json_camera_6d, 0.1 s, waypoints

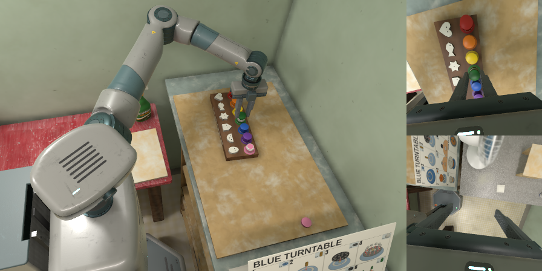R 183 446 369, -7 59 81, 24 79 -56, 128. L 158 -87 1245, -7 59 81, 98 -10 16, 33. Base. Camera 1888, 6 -59 -81
{"right": {"position": [0.183, 0.446, 0.369], "rotation": [0.968, -0.159, 0.195, 0.243, 0.794, -0.557], "gripper": 0.128}, "left": {"position": [0.158, -0.087, 1.245], "rotation": [-0.174, -0.802, 0.571, 0.982, -0.102, 0.157], "gripper": 0.033}, "base": [0.000, 0.000, 0.000]}

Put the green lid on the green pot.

{"right": {"position": [0.183, 0.446, 0.369], "rotation": [0.968, -0.159, 0.194, 0.242, 0.794, -0.557], "gripper": 0.128}, "left": {"position": [0.158, -0.082, 1.254], "rotation": [-0.173, -0.803, 0.570, 0.983, -0.105, 0.151], "gripper": 0.029}, "base": [0.000, 0.000, 0.000]}
